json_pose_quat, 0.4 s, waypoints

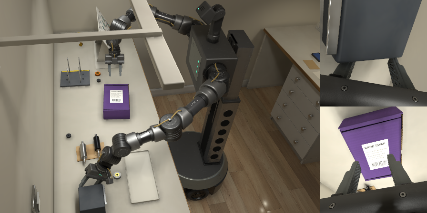R 587 -75 185, 1 28 -96, -100 3 0, 50. L 745 601 49, 56 22 -80, 80 8 59, 56. Base. Camera 613 1417 1341, -15 -71 -69, -99 14 7
{"right": {"position": [0.587, -0.075, 0.185], "rotation": [0.100, -0.691, 0.709, 0.097], "gripper": 0.050}, "left": {"position": [0.745, 0.601, 0.049], "rotation": [0.151, 0.618, 0.718, 0.282], "gripper": 0.056}, "base": [0.000, 0.000, 0.000]}

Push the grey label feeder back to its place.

{"right": {"position": [0.586, -0.075, 0.186], "rotation": [0.099, -0.691, 0.709, 0.097]}, "left": {"position": [0.738, 0.570, 0.064], "rotation": [0.144, 0.617, 0.718, 0.287]}, "base": [0.000, 0.000, 0.001]}
